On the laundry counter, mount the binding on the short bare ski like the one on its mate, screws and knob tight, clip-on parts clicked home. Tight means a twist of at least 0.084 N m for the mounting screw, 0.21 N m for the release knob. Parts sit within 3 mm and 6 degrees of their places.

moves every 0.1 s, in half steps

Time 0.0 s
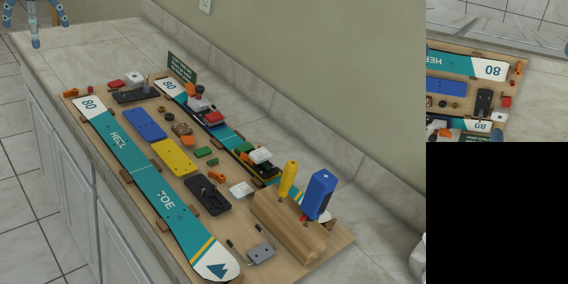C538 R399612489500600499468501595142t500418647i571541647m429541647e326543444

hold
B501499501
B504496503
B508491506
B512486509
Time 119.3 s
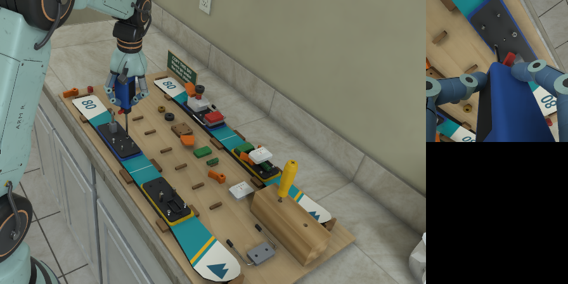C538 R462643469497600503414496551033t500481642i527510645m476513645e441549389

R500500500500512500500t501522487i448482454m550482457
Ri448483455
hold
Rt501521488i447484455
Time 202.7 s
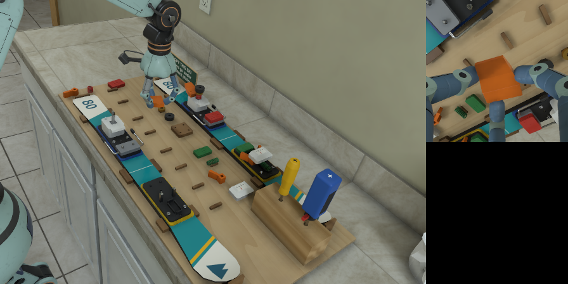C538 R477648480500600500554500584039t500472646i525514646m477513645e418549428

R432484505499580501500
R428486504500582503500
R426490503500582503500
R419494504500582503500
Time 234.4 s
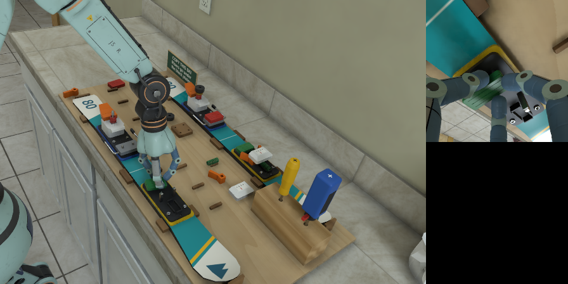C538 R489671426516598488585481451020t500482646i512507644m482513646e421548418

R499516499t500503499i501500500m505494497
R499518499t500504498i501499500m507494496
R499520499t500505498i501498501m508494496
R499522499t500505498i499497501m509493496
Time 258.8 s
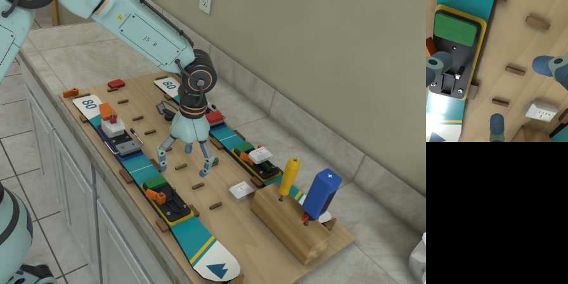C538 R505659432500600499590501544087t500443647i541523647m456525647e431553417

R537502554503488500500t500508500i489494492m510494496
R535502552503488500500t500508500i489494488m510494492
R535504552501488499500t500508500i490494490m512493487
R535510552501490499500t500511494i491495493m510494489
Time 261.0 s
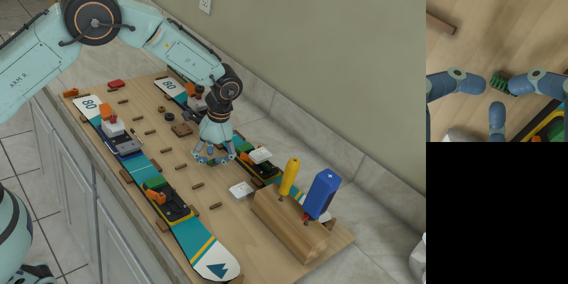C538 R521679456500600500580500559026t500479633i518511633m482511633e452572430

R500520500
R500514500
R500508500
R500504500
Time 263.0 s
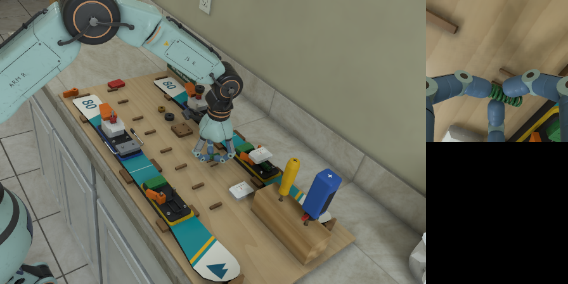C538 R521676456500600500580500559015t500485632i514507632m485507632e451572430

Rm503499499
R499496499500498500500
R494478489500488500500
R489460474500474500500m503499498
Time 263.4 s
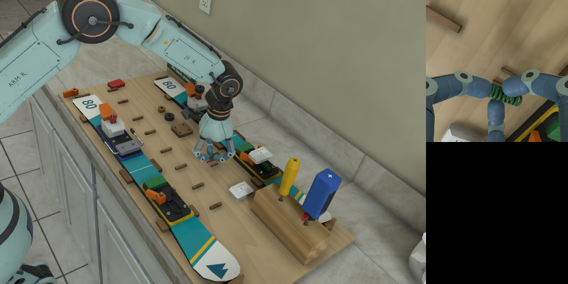C538 R521675455500600500578500563015t500485632i514507632m485507633e450570429

R480454449500452500500m504499498
R469458426500434500500
R466470418500426500500
R466482418500424500500t500501499i496499497m504499497
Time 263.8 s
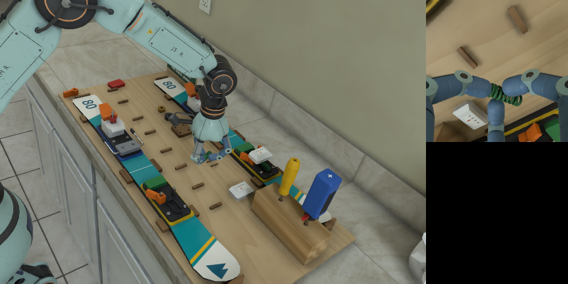C538 R515666441500600501543499590015t500485632i514507632m486507633e442561422

R468492422499424501500i495499497m505498497
R468496422497422500500
R468498419499422499500
R466502418500422500500
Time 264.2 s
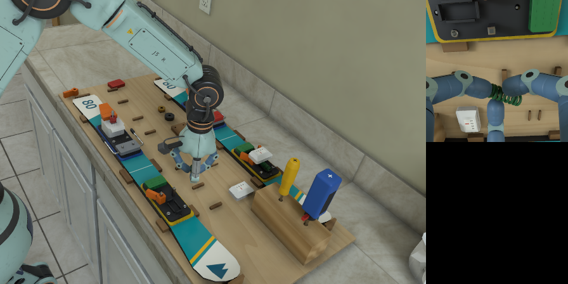C538 R508665424500600500487500599015t500485631i514507632m485507632e436555415

R464510415499426501500
R465520416497434500500
R476532442499456499500m505499497
R489538472500476500500
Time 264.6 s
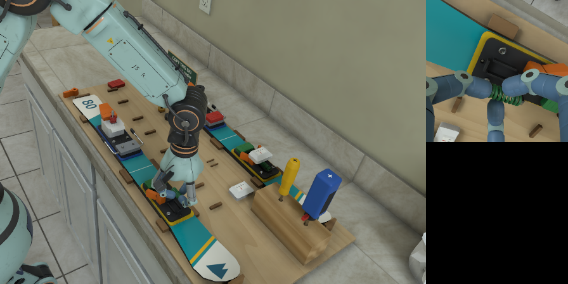C538 R501669407500600500444500583015t500485631i514507632m485507632e433553410

R497526492499490501500i496500498m505499498
Rt500500501m504500498
hold
hold
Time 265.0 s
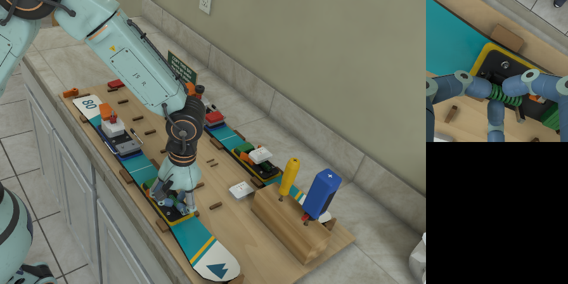C538 R501673406500600500440500580015t500485632i514507632m485507633e435554409

R501502501
R501506501
R501508501i497500499
R500508500
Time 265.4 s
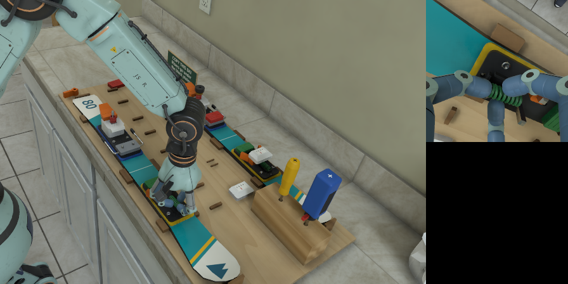C538 R501674406500600500440500580015t500485632i514507632m485507633e436554410

R500506500t500500499
R499508501
R499508501
R500508500
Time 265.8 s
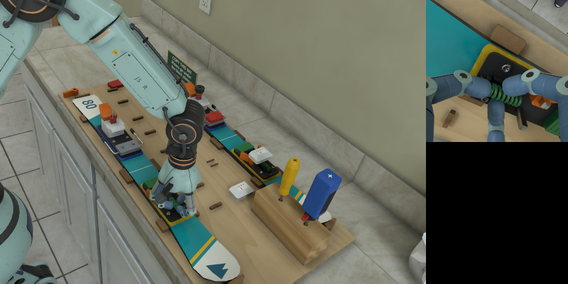C538 R501675406500600500440500580015t500484632i514507632m486507632e437555410

Ri497499498
Rt500501500
hold
hold
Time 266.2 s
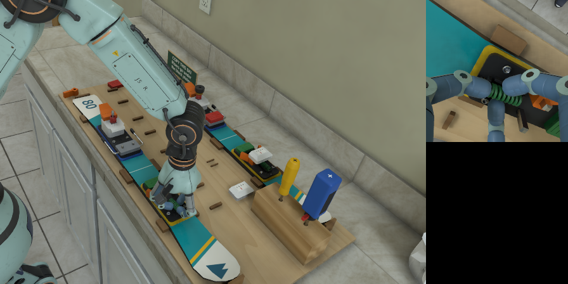C538 R501676406500600500440500580015t500485631i514507632m486507632e437555410

Ri496499498m503499498
Ri498500499m502499499
Rt500499500i499500500m500499500
Rt500498500i502501500m498501500
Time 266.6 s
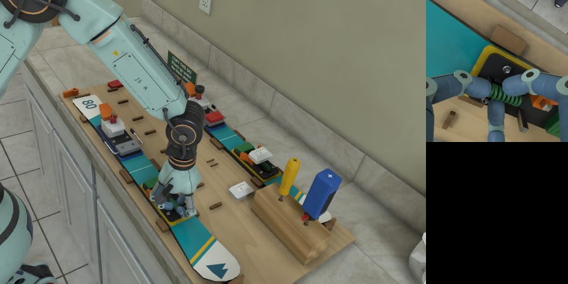C538 R501676406500600500440500580015t500485631i514507632m486507632e437555410

Rt500497500
Rt500498500
Rm499501500
R500488503
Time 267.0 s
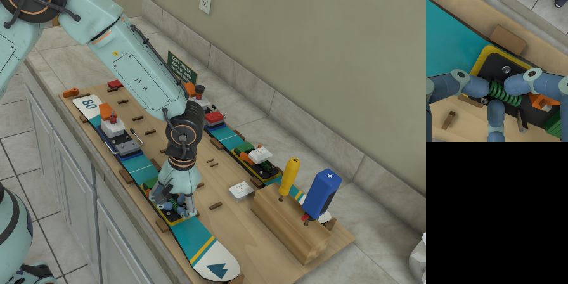C538 R501676406500600500440500580019t500483631i516508632m484508632e437555410

R499462510501498499500
R493448535501492499500t500495501i505503500m496503500
R486452576500484500500t500494501i505504500
R481468606499478501500t500495501m496503500
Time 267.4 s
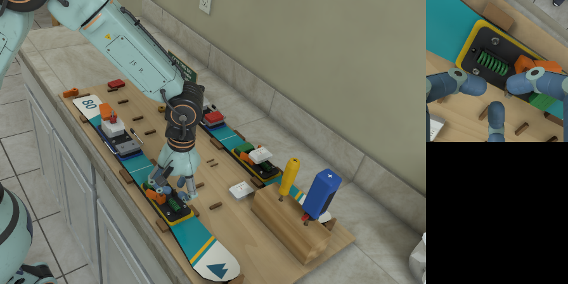C538 R499667415500600500435500576027t500479632i519510632m481510632e430552412

R478486620500474500500
R477496624501470501500
R477500624501468501500
R477502627501466501500
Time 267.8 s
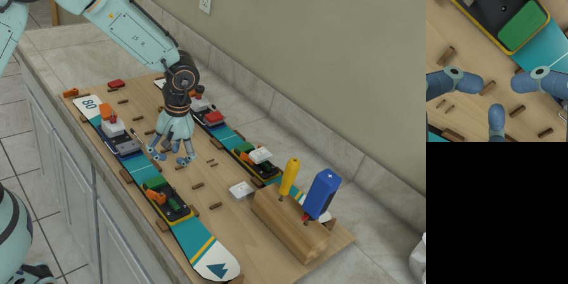C538 R494665441500600499420500560032t500476632i521512632m479512632e428551420

R477502624501464501500
R477502624503462500500
R477500624503462500500
R477500627501464501500
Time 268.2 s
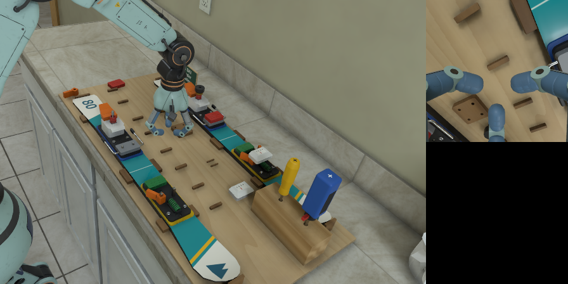C538 R489665469500600500407500536032t500476632i521512632m479512632e428555430

R478502626500466500500
R477502627503466500500
R477502624503468500500
R478508620503472500500
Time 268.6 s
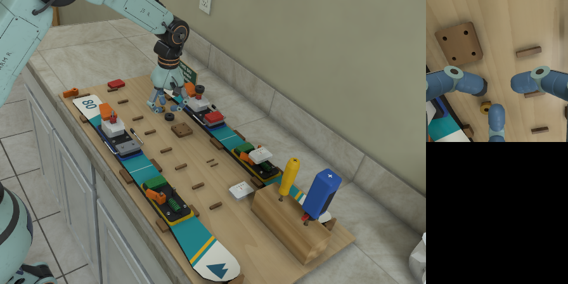C538 R484665496500600499401500511032t500476632i521512632m479512632e430561443

R478518617501478501500
R483532590501484501500
R491544548501490499500
R497536514
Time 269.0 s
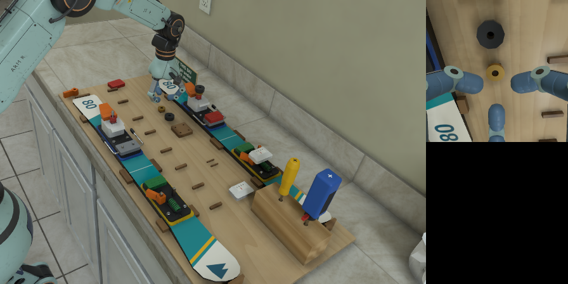C538 R481671515500600499400500498032t500476632i521512632m479512632e432571455

R500516500
hold
R500500500
hold
R500506500
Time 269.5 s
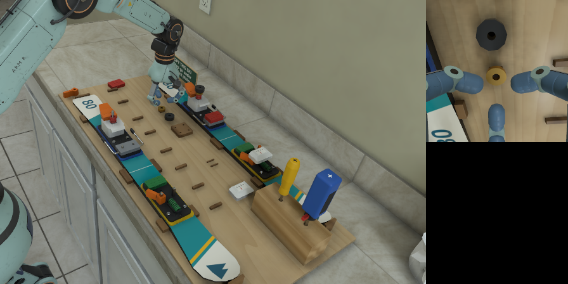C538 R480673516500600500400500498032t500476632i521512632m479512632e433571455

R500512500
R501518501501500501500
R501522501
R501522501
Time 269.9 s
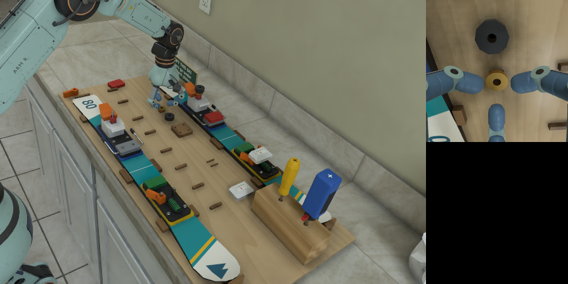C538 R481677516500600500400500498032t500476632i521512632m479512632e434573456

R500520500
R500514500
R500508500
R500504500
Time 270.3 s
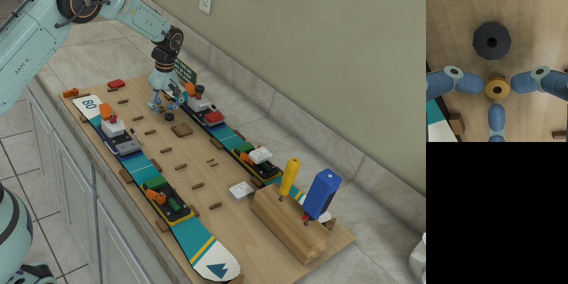C538 R481680516500600500400500498032t500476632i521512632m479512632e434574457

hold
Rt500506500i496498500m504498500
hold
Ri496498500m504498500
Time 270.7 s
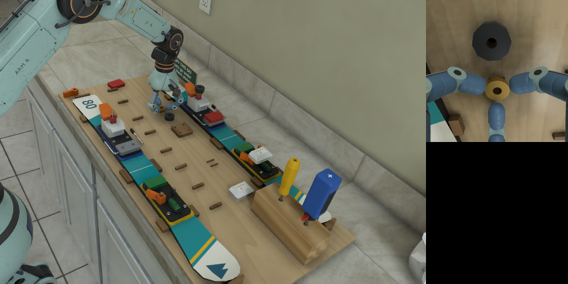C538 R481680516500600500400500498025t500481632i519510633m481510632e434574457

Rt500503500i496498500m504498500
Rt500503500i496498500m504498500
Ri496498500m504498500
Rt500501500i498499500m502499500
Rt500500499i497499498m503499498
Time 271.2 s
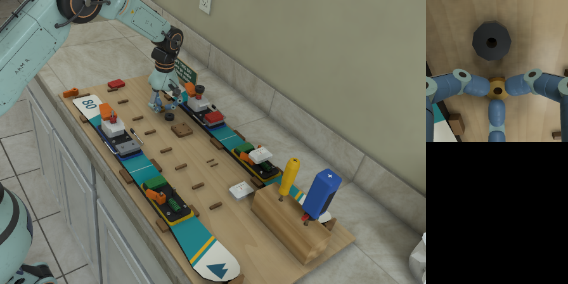C538 R481680516500600500400500498018t500483633i515509633m485509633e434574457

Rt500502497i495497496m505497496
R500498500t500502498
R500492500i496498497
R500486500m504498497
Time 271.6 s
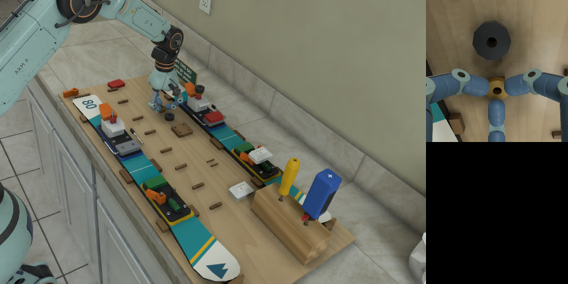C538 R481679516500600500400500498018t500483632i515508632m485508633e434574457

R500482500
R500480500
R500480500
R500488500
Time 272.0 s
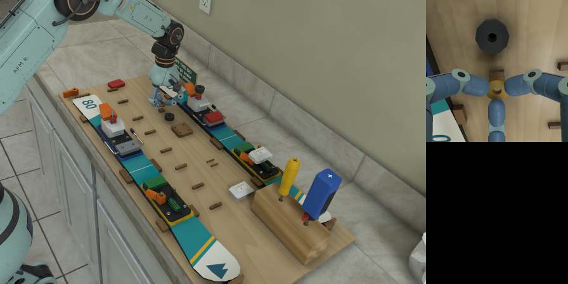C538 R481675516500600500400500498018t500482632i515508632m485508632e433572456

R500496500
hold
hold
R497470494
R490438487
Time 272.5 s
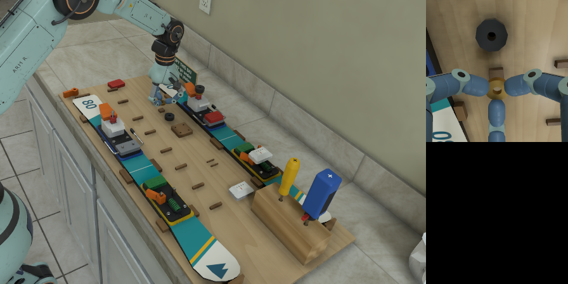C538 R480672516500600500400500498018t500482632i515508632m485508632e432571455

R473416467497500500500
R458410446
R444416426497500500500
R434432413497500500500
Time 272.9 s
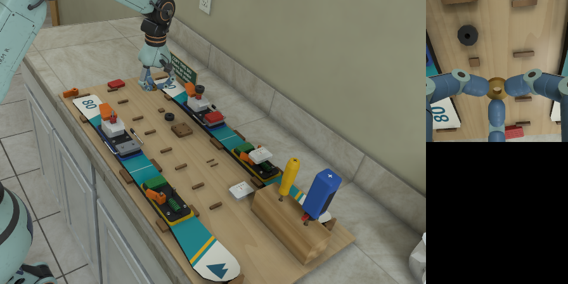C538 R472654505500600499400500498018t500482632i515508632m485508632e423557443

R428452408496500499500
R424468404
R423488402496500501500
R430506409496500501500
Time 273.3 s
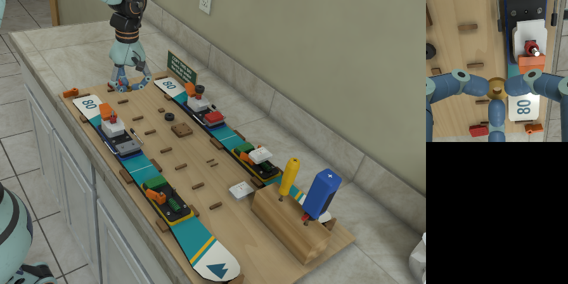C538 R456647484501600498400501498018t500482632i515508632m485508632e408545425

R454528439
R476542470
R493532490
Rt500503498m503497498
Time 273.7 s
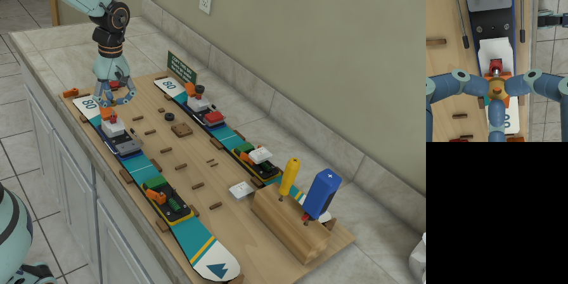C538 R450654475501600497400501498018t500482632i515508632m485508632e404543420

R499500499
hold
R500502500
R501510501499500499500
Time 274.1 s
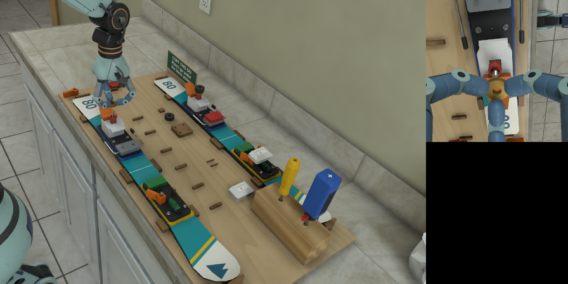C538 R449654475501600497400501498018t500482632i515508632m485508632e405544420

R501518501
R500522503
R500518500
R500514500i497497498
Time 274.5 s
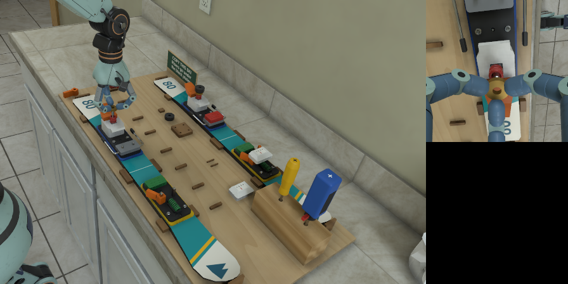C538 R450658475502600496400502498018t500482632i515508632m485508632e406544422

R500512500
R500512500
R500512500
R500510500
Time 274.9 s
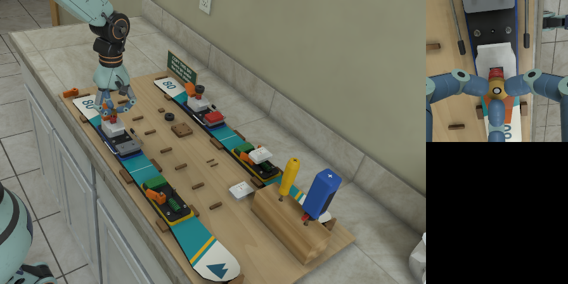C538 R450661475502600496400501498018t500482632i515508632m485508632e407545424

R500510500
R500508500
R500506500
R500506500
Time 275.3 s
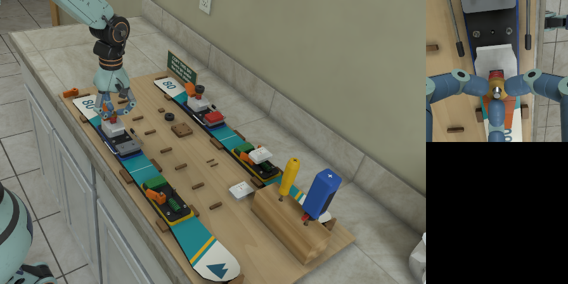C538 R450662475502600496400502498018t500482632i515508632m485508632e408545425

R500506500
R500504500
hold
hold
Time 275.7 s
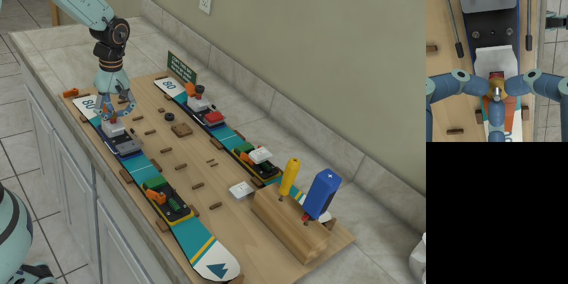C538 R450663475502600496400502498018t500482632i515508632m485508632e408545425

Ri498498499
Rt500501500i499499500m501499500
Rt500499500i501501500m499501500
Rt500496500i503502500m497502500
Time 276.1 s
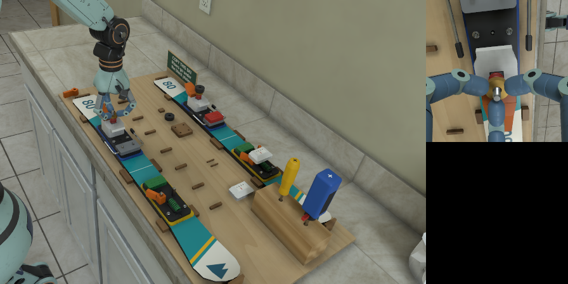C538 R450663475502600496400502498019t500482632i515508632m485508632e408545425

hold
Ri503502500m497502500
hold
hold
R500498500
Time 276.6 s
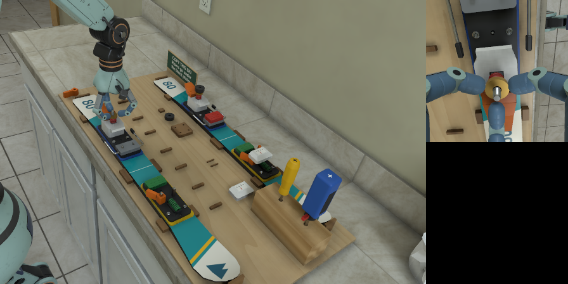C538 R450663475502600496400502498027t500478632i519510632m481510632e408545425

R500484500
R500470500
R500466500
R500470500
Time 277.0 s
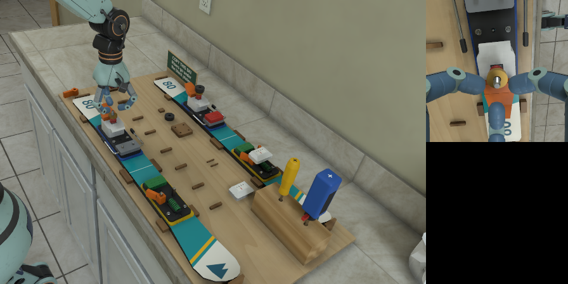C538 R450657475502600496400502498027t500478632i519510632m481510632e406544422

R500482500
hold
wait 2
Rt500498502i502502502m498502502
Rt500485511i513508511m487508511
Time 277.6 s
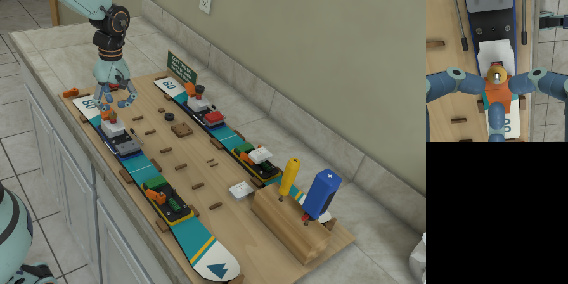C538 R450656475502600496400502498028t500478633i519511633m481511633e405544421

Rt500466516i532519517m468519517
Rt500450512i545526512m455526512
Rt500455503i540523503m460523503
Rt500472498
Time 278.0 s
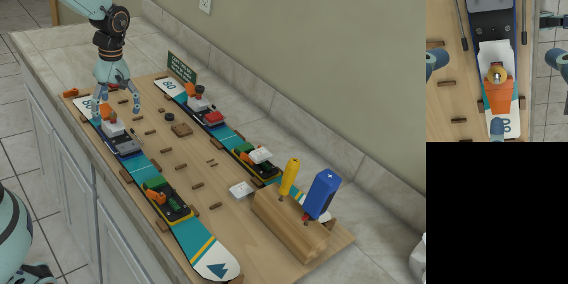C538 R450656475502600496400502498124t500430649i561535649m439535649e405544421

hold
hold
hold
R497484517500502500500t500512500i490494500m510494500
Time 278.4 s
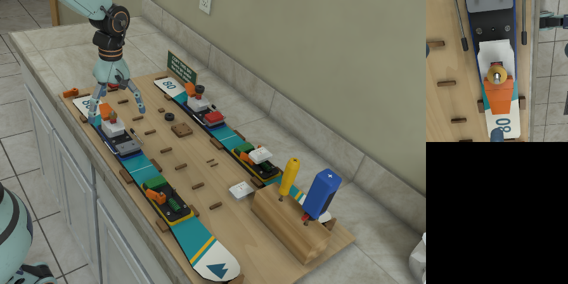C538 R450656475502600496400502498142t500418647i571541647m429541647e405544421

R493468538t500513500
R487472569500506500500t500511500i490494500m509494500
R483486596501510501500t500507499i491495499m509495499
R480496610501510501500t500505500i491495500m509495500
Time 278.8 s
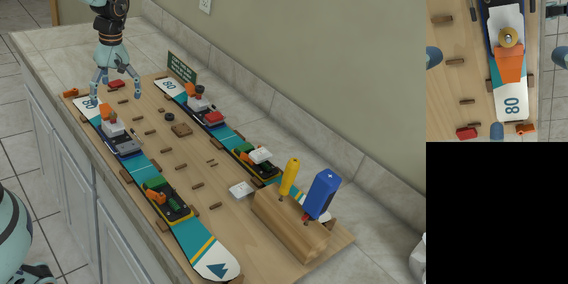C538 R447650489501600496400502503119t500432647i558534647m441534647e407546427

R480500613503510500500t500505500i490494500m510495500
R480504610503512500500t500506500i490494500m510494500
R480508610504514501500t500507500i490494500m510494500
R481516609504514501500t500508500i490494500m510494500
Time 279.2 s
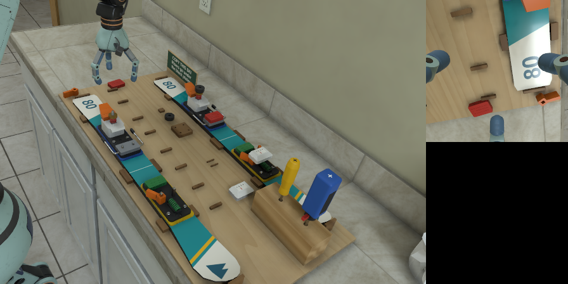C538 R443651514501600497401501512096t500440647i546527647m454527647e411553443

R481524609504514501500t500508500i490494500m510494500
R481534606504512501500t500508500i490494500m510494500
R483546599503510500500t500508500i490494500m510494500
R484562583503510500500t500508500i495497500m505497500
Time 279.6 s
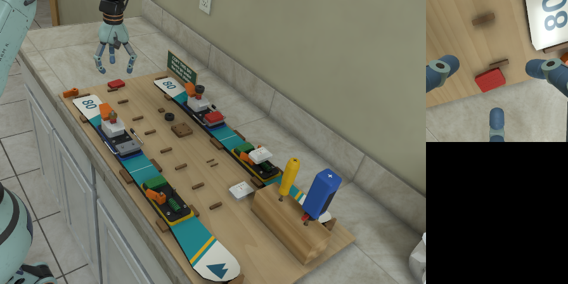C538 R438658537500600498402501521071t500450647i535520647m465520647e413565461

R488574565503508500500t500512500i496498500m505498500
R494568537503506500500t500512500
R499550513t500502500i495497499m505497499
R501526499503500500500t500503499i491495498m508495498
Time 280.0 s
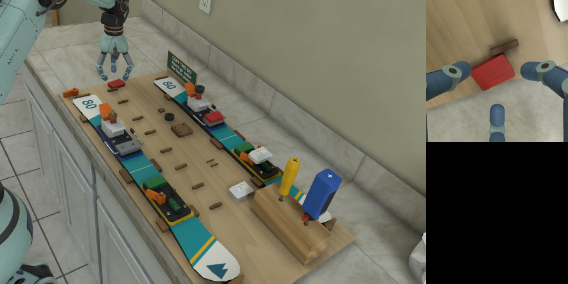C538 R436671546500600499403500525057t500462647i531518647m470518647e414575470

Rt500503499i498499499m502498499
Rt500508499i496498499m504497499
Rt500503500i504503501m496502501
Ri504502501
